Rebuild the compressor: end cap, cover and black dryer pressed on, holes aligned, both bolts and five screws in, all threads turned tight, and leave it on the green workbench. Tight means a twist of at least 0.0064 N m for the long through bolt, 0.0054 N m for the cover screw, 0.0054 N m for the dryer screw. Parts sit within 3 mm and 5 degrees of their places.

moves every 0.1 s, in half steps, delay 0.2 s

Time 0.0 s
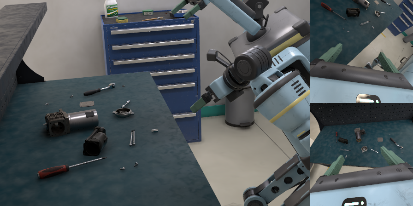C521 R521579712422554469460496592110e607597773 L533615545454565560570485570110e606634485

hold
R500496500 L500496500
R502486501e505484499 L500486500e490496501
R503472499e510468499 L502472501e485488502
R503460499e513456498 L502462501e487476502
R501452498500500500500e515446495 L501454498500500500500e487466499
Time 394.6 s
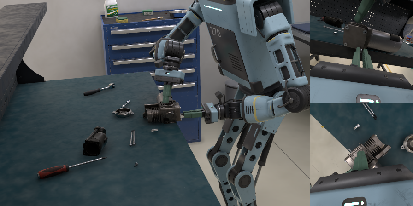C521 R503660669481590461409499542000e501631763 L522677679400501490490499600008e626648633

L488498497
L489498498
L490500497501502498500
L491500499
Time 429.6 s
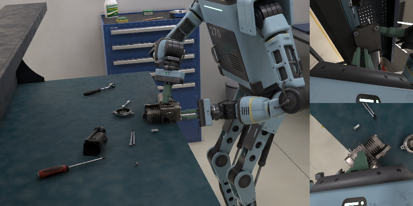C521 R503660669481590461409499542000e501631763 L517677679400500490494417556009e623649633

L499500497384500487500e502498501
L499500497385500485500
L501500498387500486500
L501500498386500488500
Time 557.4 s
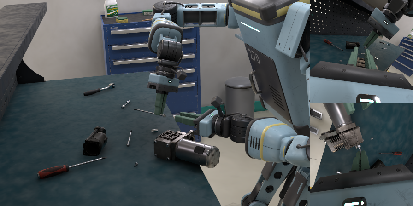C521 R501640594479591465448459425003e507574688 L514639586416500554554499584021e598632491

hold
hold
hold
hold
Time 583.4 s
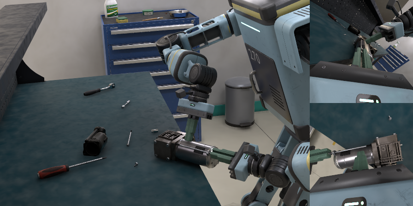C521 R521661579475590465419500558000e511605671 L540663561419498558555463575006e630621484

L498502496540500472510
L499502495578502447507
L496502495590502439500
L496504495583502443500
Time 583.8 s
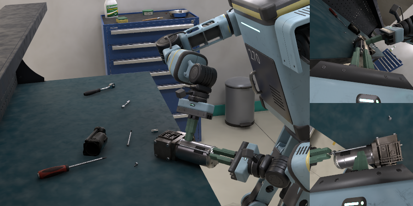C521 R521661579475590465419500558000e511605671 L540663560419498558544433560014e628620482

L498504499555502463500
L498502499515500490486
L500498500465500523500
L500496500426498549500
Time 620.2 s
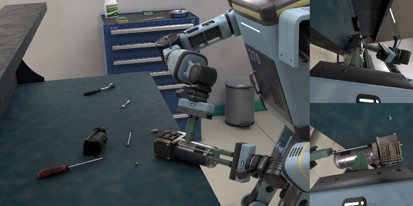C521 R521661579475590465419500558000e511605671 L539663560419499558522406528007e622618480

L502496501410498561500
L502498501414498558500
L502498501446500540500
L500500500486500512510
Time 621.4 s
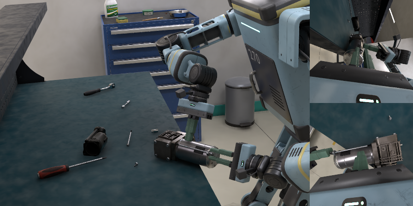C521 R521661579475590465419500558000e511605671 L539663560419498559522406528007e621618480

L501496503410498561500e526510511
L501498503413500560500
L502498501444500539500
L500500500487500511510
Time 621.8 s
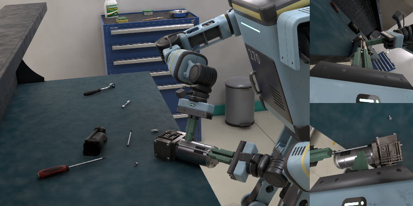C521 R521661579475590465419500558000e511605671 L539663561419499559553454572006e626620482

L497502498535500477507
L498502496575502449500
L496504495591502438500
L498506496586502442500
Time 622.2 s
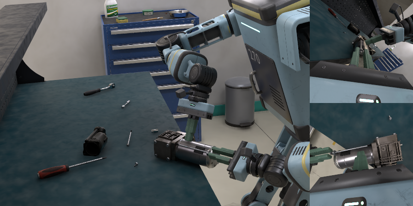C521 R521661579475590465419500558000e511605671 L539663561419498559545434560013e624619481

L498504496555500463500
L498502499516500489486
L499498502466500522500
L499496502425498551500
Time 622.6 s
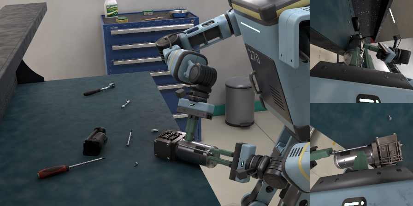C521 R521661579475590465419500558000e511605671 L539663561419498559522406527007e622618480

L501496503409498562500
L501498503414500558500
L499498502447500538500
L498500499487500511510
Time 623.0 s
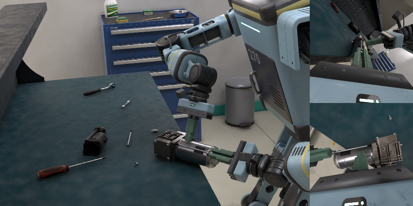C521 R521661579475590465419500558000e511605671 L539663561419499559553454572006e626619481

L497502498535500477507
L497502498574502451500
L498504496590502439500
L498506496587502440500
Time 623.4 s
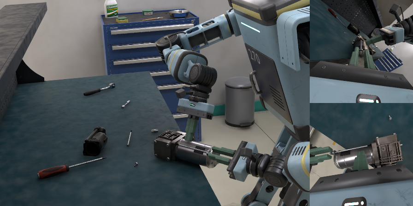C521 R521661579475590465419500558000e511605671 L539663561419498559545434560013e624619481

L498504496556502461500
L498502499513500489486
L500500500465498523500
L501496503428498550500
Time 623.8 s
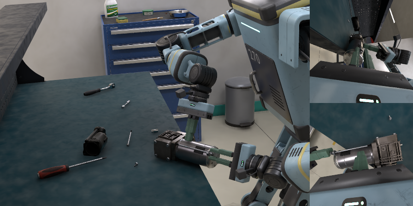C521 R521661579475590465419500558000e511605671 L539663561419498559522407528007e622618480

L501496503410500561500
L501498503414500558500
L502500501447500538500
L500500500
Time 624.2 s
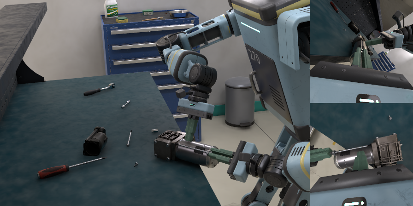C521 R521661579475590465419500558000e511605671 L539663561419499559552454571006e625619481

L498500499497500501500
hold
hold
L498502496539500474510
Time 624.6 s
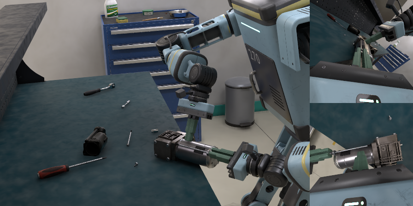C521 R521661579475590465419500558000e511605671 L539662561419499559555463575006e626619482

L498504496577500448507
L498504496590502439500
L498504496586502442500
L498504496555502463500
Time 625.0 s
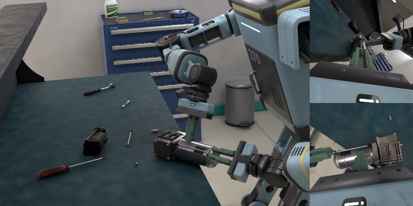C521 R521661579475590465419500558000e511605671 L539663561419498558536420547013e623618480

L498502499515500490486
L500500500465500523500
L501498503426498549500
L501498503410498561500
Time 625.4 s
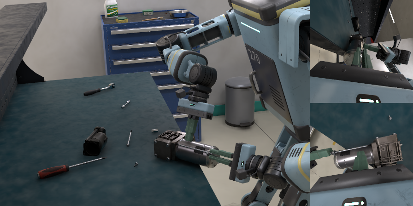C521 R521661579475590465419500558000e511605671 L539663560419498558525408531007e621618480

L501498503413498560500
L500500500444500539500
L498500499485500510510
L497502498535500477507
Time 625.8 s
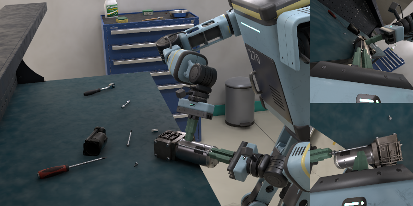C521 R521661579475590465419500558000e511605671 L539662561419498559555462575006e625619481

L497504498575502449500
L496504495590502439500
L498504496586502442500
L498504499556502461500
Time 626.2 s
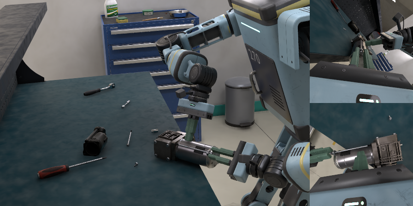C521 R521661579475590465419500558000e511605671 L539663561419498558537420548013e623619480

L498502499516500489486
L500500500465500523500
L500496500425498551500
L502496501410498561500
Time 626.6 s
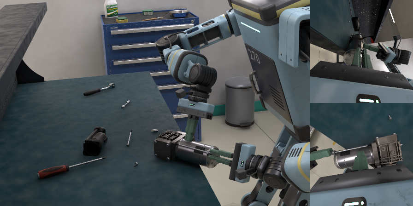C521 R521661579475590465419500558000e511605671 L539663561419498559529412537006e622618480

L502498501414498558500e524508510
L500498500447500538500
L498500499487500511510
L498502496534500478507
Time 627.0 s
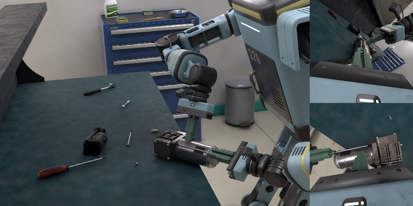C521 R521661579475590465419500558000e511605671 L539663561419498559555462574006e626620482

L498504496574502451500
L498504496591502438500
L497504498587502440500
L498504499555502463500
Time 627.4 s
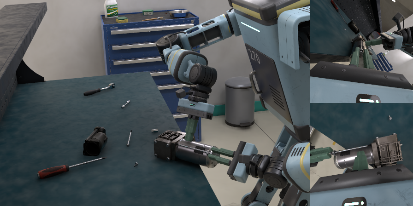C521 R521661579475590465419500558000e511605671 L539663561419498558536420547013e623619481

L499502497513500489486
L498500499466500522500
L500498500428498550500
L502496501409498562500
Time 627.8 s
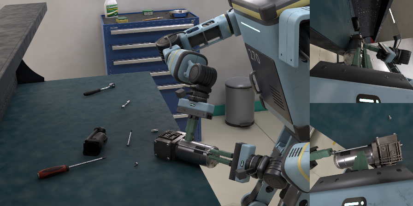C521 R521661579475590465419500558000e511605671 L539663561419498559529411537006e622618480

L502498501413498560500
L500500500445498537500
L500500500485500510510
L499502497535502477507
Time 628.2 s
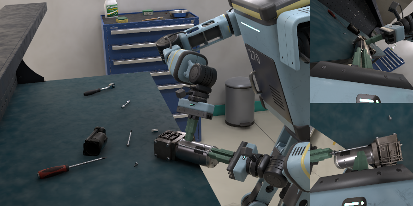C521 R521661579475590465419500558000e511605671 L539663561419498558555462575006e626620482

L498502496575502449500
L496504495590502439500
L495504497586500442500
L497504498556500461500
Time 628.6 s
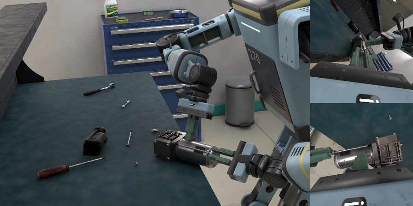C521 R521661579475590465419500558000e511605671 L539663561419498559537420547013e622618480

L498502499516500489486
L500500500465500523500
L502498501425500551500
L502498501410498561500
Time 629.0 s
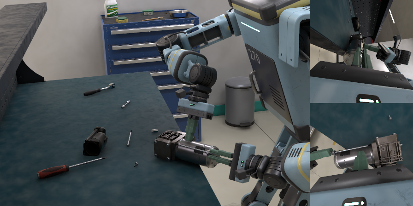C521 R521661579475590465419500558000e511605671 L539663561419498558529412537006e622618480

L502498501414498558500
L502500501446498535500
L500500500483500513500
hold
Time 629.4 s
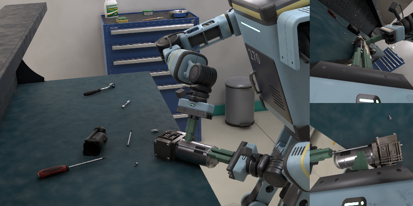C521 R521661579475590465419500558000e511605671 L539663561419498558554461575006e625620482

L499502497500500500500
hold
hold
L499502497537502473510
L499502495577502446507
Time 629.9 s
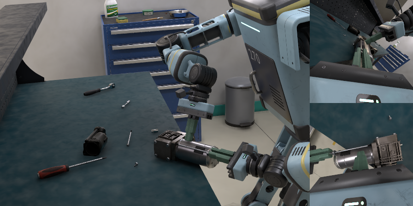C521 R521661579475590465419500558000e511605671 L539663561419498558555463575006e625620482

L499504495589502437500
L496504495584502441500
L497502498555500463500
L498500499515500490486
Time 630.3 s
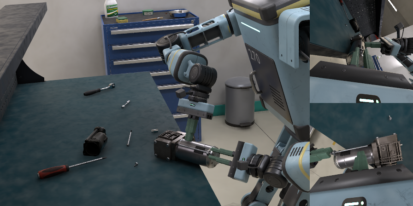C521 R521661579475590465419500558000e511605671 L539663561419499559526410534013e621618480

L500498500465500523500
L500496500425498551500
L501498503412498562500
L501498503416500559500
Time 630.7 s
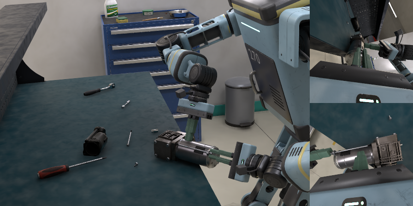C521 R521661579475590465419500558000e511605671 L539663561419499559538423551007e623618480

L500500500444500539500
L498500499485500510510
L498502496535500477507
L496504495574502451500
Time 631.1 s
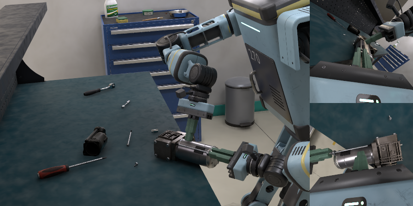C521 R521661579475590465419500558000e511605671 L539662561419499559555462575007e625619481

L496506495590502439500
L497504498587502440500
L498502499556502461500
L498502499514500488486
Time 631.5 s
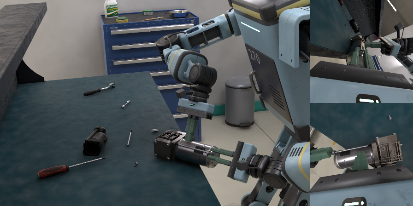C521 R521661579475590465419500558000e511605671 L539663561419498559532414541013e622618480

L500500500465498523500
L500498500425498551500
L501498503410500561500
L502498501414500558500e524510510
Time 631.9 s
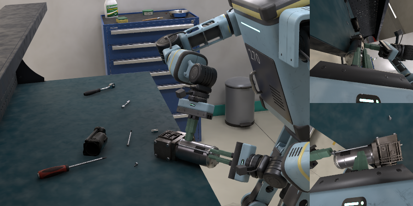C521 R521661579475590465419500558000e511605671 L539663561419499558538423551007e622618480

L500500500445500537500
L498502499487500511510
L498502496534500478507
L498502496574502451500
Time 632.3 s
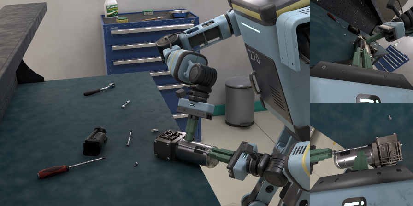C521 R521661579475590465419500558000e511606671 L539663561419499559555462575016e626620482

L498504496591502438500
L497504498587502440500
L497504498555500463500
L498502499513500489486
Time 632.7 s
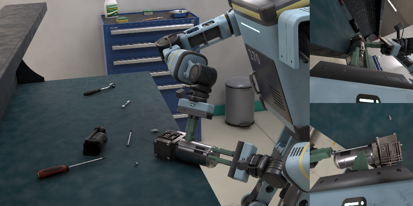C521 R521661579475590465419500558000e511606671 L539663561419498559527410534014e622618480

L500500500465500523500
L502498501426500549500
L502498501410498561500
L502498501416498559500
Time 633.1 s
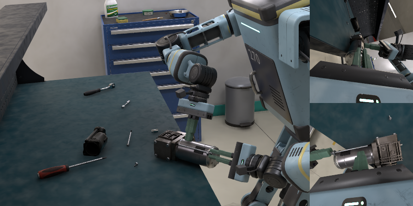C521 R521661579475590465419500558000e511606671 L539663561419499559538423551006e623618480

L500500500445500537500
L500500500485500510510
L499502497534500478507
L498504496574502451500
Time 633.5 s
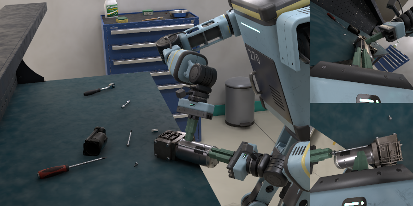C521 R521661579475590465419500558000e511606671 L539662561419499558554462575015e626620481

L496504495591502438500
L495504497587502440500
L497504498555500463500
L498502499513500489486
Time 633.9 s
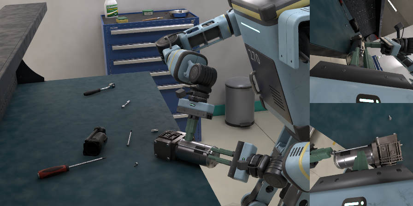C521 R521661579475590465419500558000e511606671 L539663561419498559531414541013e623618480

L500500500466500522500
L500498500428500550500
L502498501410498561500
L502498501414498558500
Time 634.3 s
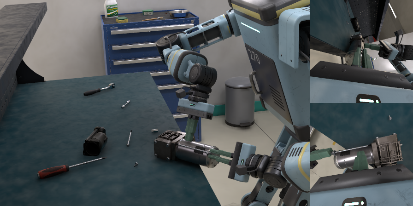C521 R521661579475590465419500558000e511606671 L539663561419498559538422550006e623619480

L500500500445500537500
hold
hold
hold
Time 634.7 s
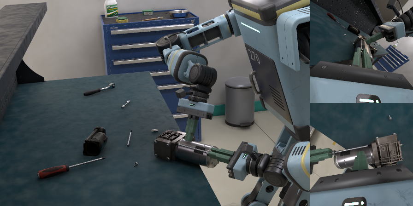C521 R521661579475590465419500558000e511606671 L539663561419499559555463575006e625620481

L498502496539500474510
L496502495577502448507
L496504495590502439500
L498504496583502443500
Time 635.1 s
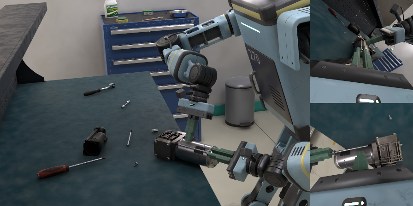C521 R521661579475590465419500558000e511606671 L539663561419498559545433560013e623619481

L499504497555500463500
L498500499515500490486
L499498502465500523500
L499498502426498549500
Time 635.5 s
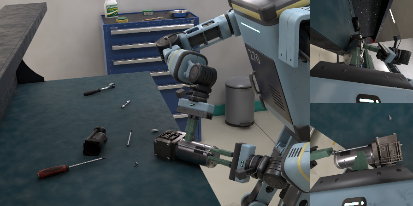C521 R521661579475590465419500558000e511606671 L539663561419498558522406528007e621618480

L501498503412498562500
L501498503414498558500
L499500502445500537500
L498502499485500510510
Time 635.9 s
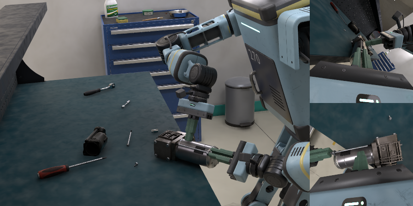C521 R521661579475590465419500558000e511606671 L539662561419498558552454572006e625619481

L497502498534500478507
L495502497574502451500
L496504495591504438500
L498504496587502440500
